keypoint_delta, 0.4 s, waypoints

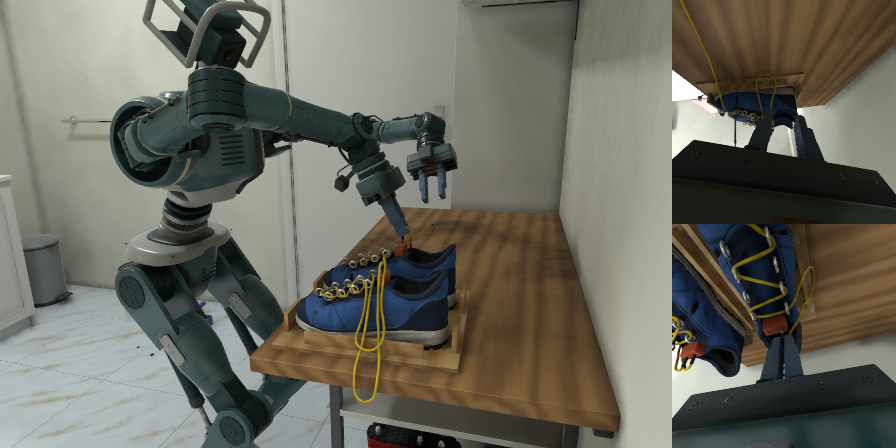R 121 280 962, 43 88 -18, 40 -1 91, 4. L 216 258 1157, -8 68 -73, 87 -31 -38, 30. Base. Camera 435, -1 27 96, 100 3 0

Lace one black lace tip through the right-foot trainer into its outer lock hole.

R500503501501500503498500495 L500500500 B500500500
